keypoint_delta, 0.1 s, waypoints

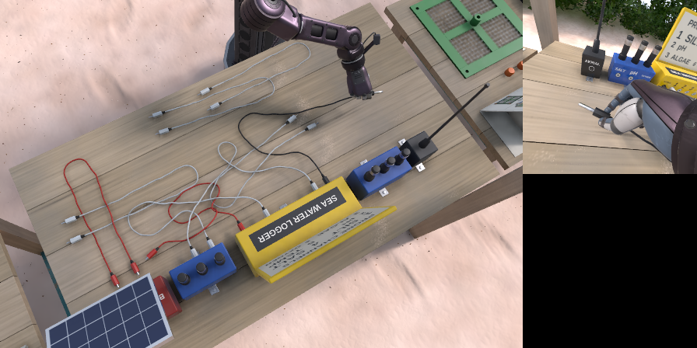R 382 1150 638, 37 92 7, 18 0 -98, 4, tips 13 27 104, 13 48 105, 6 38 53, -8 36 47, -18 35 43. Base. Camera 1231, 5 95 31, 100 -6 0

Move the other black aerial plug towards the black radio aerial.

R500499500501501495498502504t501512497i502488495m500500500r500499501l501499501 B510565500
